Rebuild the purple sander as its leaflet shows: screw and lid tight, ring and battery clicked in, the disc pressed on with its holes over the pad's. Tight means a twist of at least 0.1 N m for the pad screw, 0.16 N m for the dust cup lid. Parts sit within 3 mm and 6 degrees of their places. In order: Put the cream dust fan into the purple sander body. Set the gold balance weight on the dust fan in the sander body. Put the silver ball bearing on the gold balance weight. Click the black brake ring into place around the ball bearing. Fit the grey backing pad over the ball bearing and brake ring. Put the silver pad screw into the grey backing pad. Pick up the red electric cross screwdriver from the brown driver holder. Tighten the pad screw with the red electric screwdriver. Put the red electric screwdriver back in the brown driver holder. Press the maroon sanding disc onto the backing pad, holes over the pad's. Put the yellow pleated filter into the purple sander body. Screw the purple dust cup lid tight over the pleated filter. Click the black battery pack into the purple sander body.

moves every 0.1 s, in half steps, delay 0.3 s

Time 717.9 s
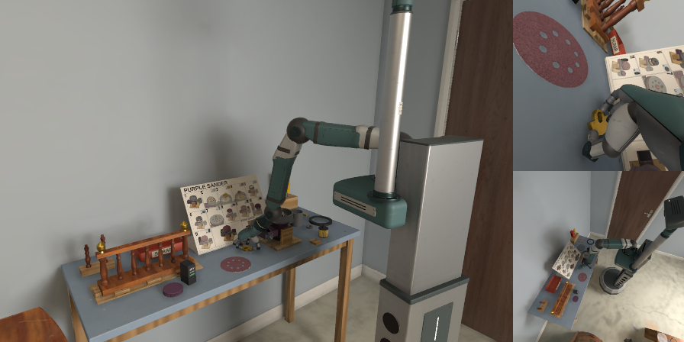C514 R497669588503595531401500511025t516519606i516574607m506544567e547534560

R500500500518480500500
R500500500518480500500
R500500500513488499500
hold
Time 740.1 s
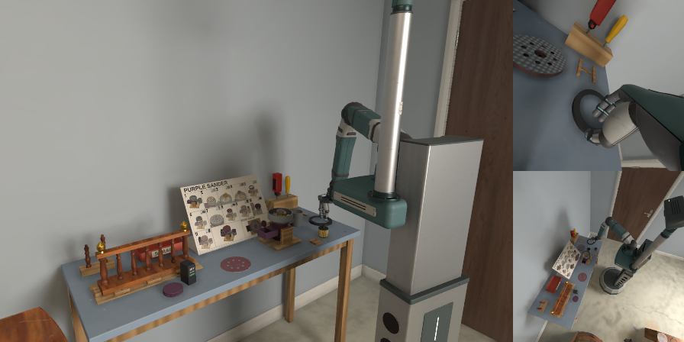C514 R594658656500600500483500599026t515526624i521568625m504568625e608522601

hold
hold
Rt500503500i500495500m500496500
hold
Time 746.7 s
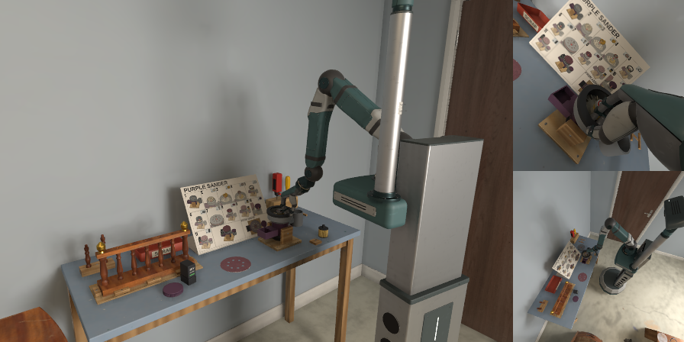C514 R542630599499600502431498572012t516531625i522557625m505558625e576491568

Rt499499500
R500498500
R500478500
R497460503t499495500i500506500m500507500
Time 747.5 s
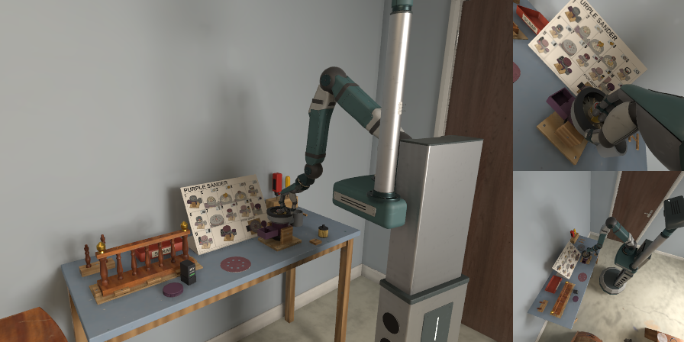C514 R541625599499600502431497572030t516524624i522569625m505569625e578487566

R481500520
R481498520499502499500
R481500520
R482500519499500499500
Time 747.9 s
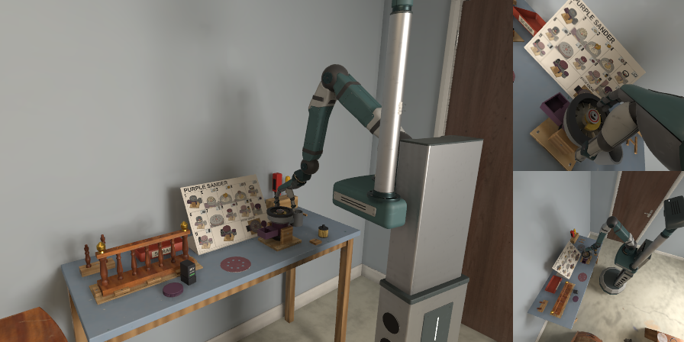C514 R537623603499600501431498572091t515494625i521601626m504600625e578487566

R489500512
hold
hold
R500512500
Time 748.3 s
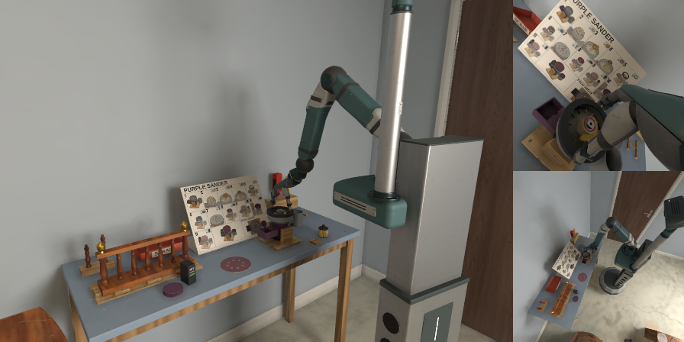C514 R534623607500600500431500573093t515493625i521601626m504600625e577488567

R500522500
R500526500
R500524500
R500520500
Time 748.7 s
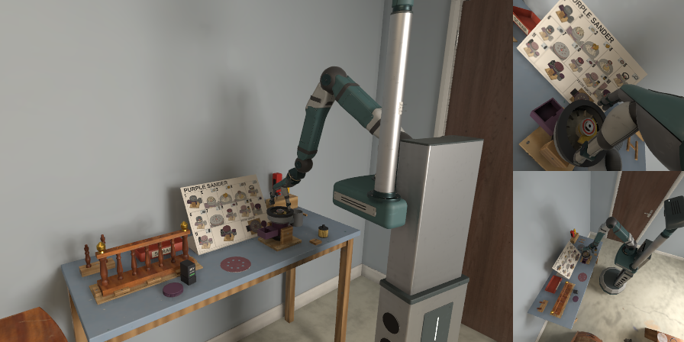C514 R534624607500600500431500572093t515493625i521601626m504600625e577489567

R501524499t500505501m500499501
R500530500t500510502i500497501m500497501
R501534499t500514502i499494501
R501534499t500511502i499497501
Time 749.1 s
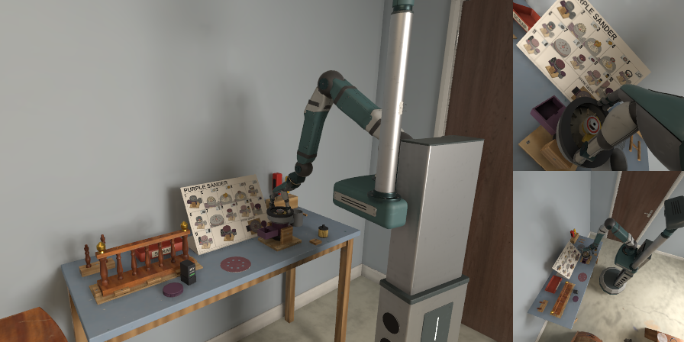C514 R533628607499600501431499572093t515492624i521601626m505600624e575492569

Rt500509502m499499502
Rt500507502i500499500m499500502
Rt500506502
R502530496t500505501i500501500m499501502
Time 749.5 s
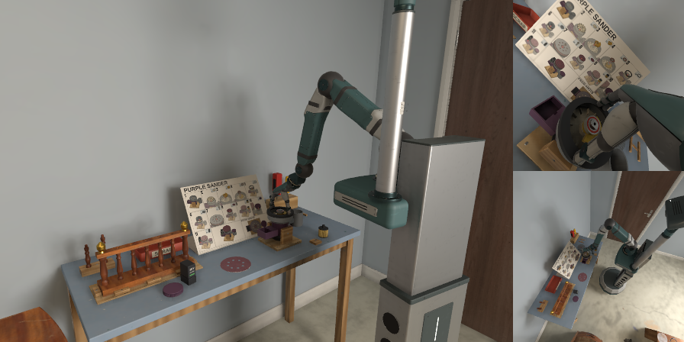C514 R533628608499600502431497572093t515491624i521600626m505599623e575493570

R502514496
R502496496t500504501i500501500m499502502
R499480499
R499470499
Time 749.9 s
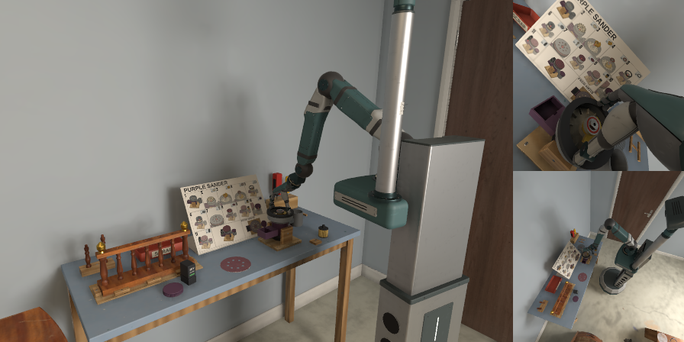C514 R533628608499600502431498572093t515491624i521600626m505599624e575493570

R501476499t500499500
R501490499
hold
hold
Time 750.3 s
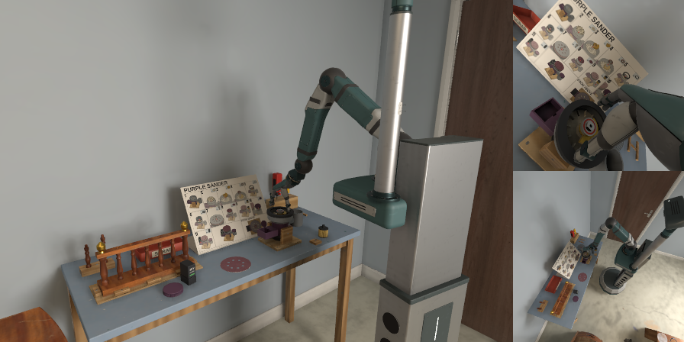C514 R533624607500600501431499572091t515494625i521601626m504600625e577489567

hold
Rt500496499i500505498m500502499
Rt498487495i500514493m500510496
Rt501478488i500523486m500521490
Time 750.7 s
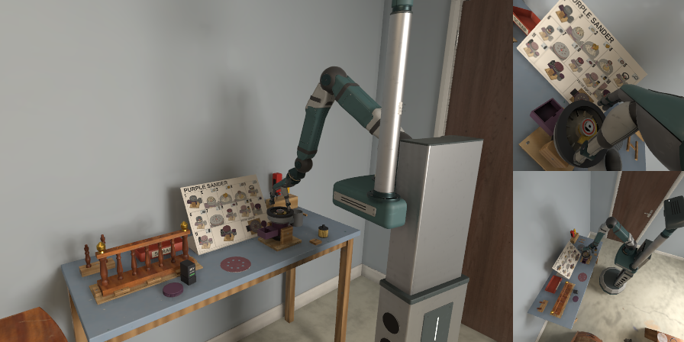C514 R533623607500600500431500572092t515493625i521601626m504600625e577488567

Rt502477485i500523485m500522487
Rt501484488i500515487
Rt497492492m500509493
Ri500504496m500506495
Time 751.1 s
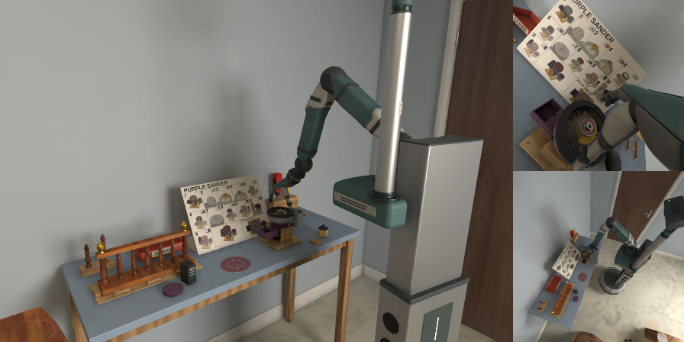C514 R533623607500600500431500572096t515476617i521618618m504616619e577488567

Rt498498498
R501498504500502500500t502503503i500496504m500496504
R506488524500504500500t502504504i500496504m500496504
R510476550501508499500i500495504m500496504
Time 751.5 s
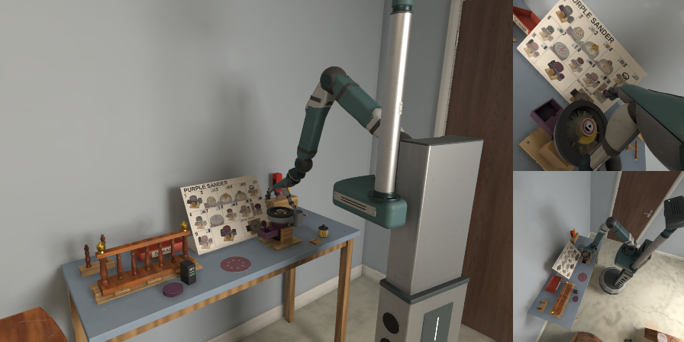C514 R533623607500600500431500572096t513464607i521629608m504629609e577488567

R514474581503512500500t500503503i500494504m500495504
R520482606504514499500t500503503
R524496616503512497500t500504503
R525508617504512496500t500503502m500499501
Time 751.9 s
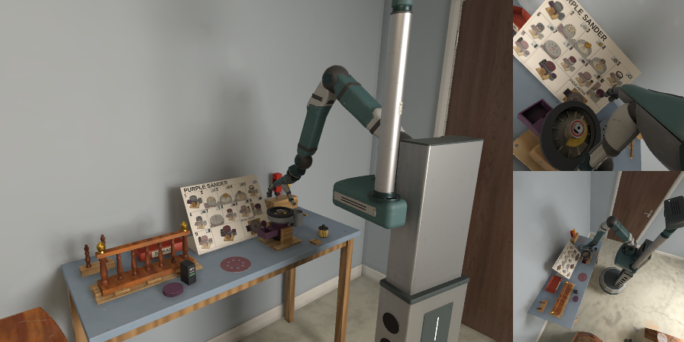C514 R535620614500600501434500575096t515468610i521624612m504625613e579487568

R525522615506510497500t500500499i500501500
R524538610506508497500t500502501i500498501m500498501
R522558602506506497500t499500500i500501500m500499500
R520576590506504497500t500504502i500498501m500498500
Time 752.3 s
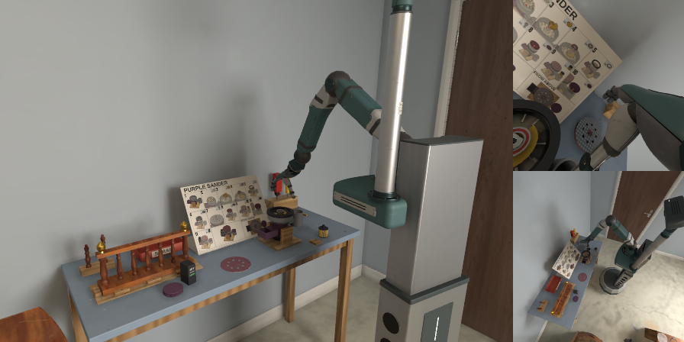C514 R539620638502600503441499581096t515472614i521620614m504621616e583491575

R515594567506502497500t500508504i500495502m500497501
R512604549506500497500t501500500i500500501m500501500
R506598527t500497499i500502500
R504582513t500496498i500503499
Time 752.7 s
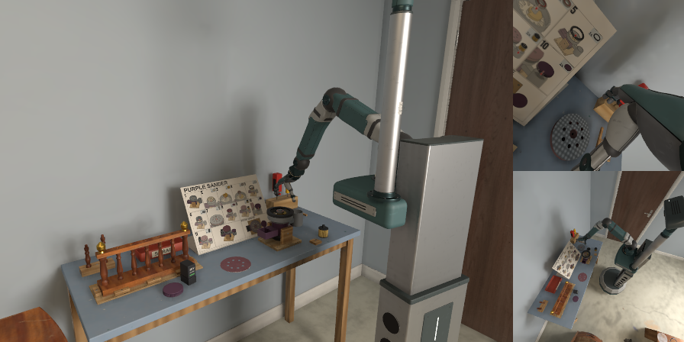C514 R543633658505600506444498583096t515474615i521619615m504619616e584506587

R503548503503498500500
hold
hold
hold
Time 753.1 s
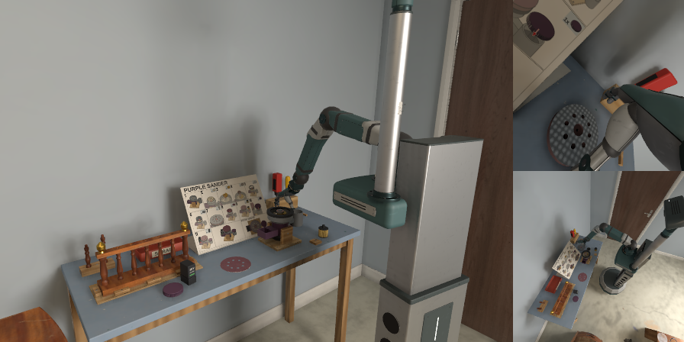C514 R544651663506600507444497583096t515474615i521620616m504620616e583525594

R500526500
R500550500
R499556499
R500546500
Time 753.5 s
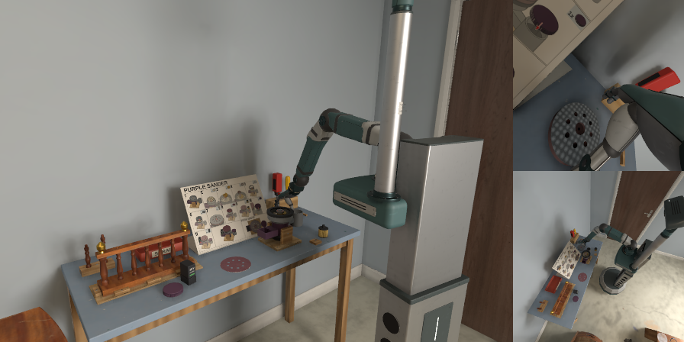C514 R544652664506599509444496582096t515473614i521620615m504620616e583527594

R500538500
R500532500
R500518500
hold
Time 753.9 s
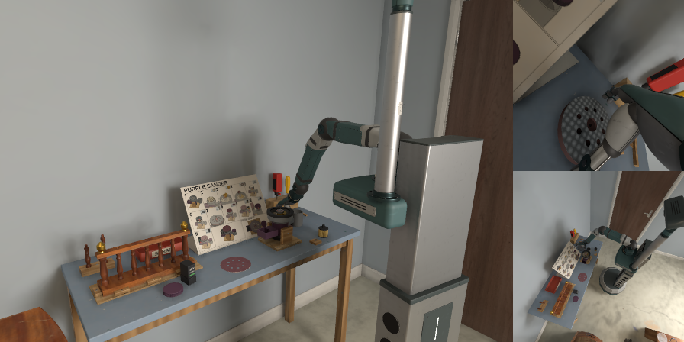C514 R544663663506599508444496582096t515473614i521620615m504620616e582536595

hold
Rt500503502i500493504m500496503
Rt500505503
Ri500494504m500495504
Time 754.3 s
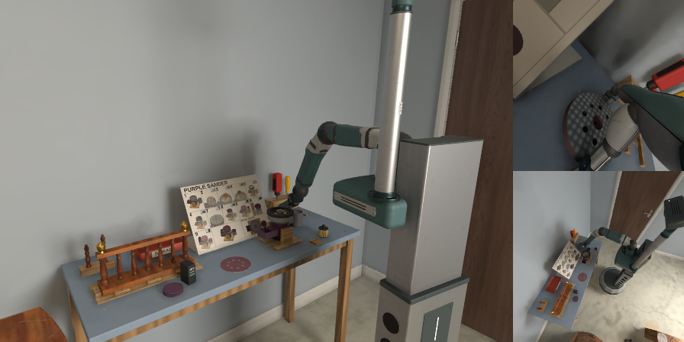C514 R544666663506599509444496582096t515473614i521620615m504620616e582540595

Ri500500501m500495503
Rt500502501i500502499m500495503
Rt500498499m500495503
Rt500499500i500496502m500499500
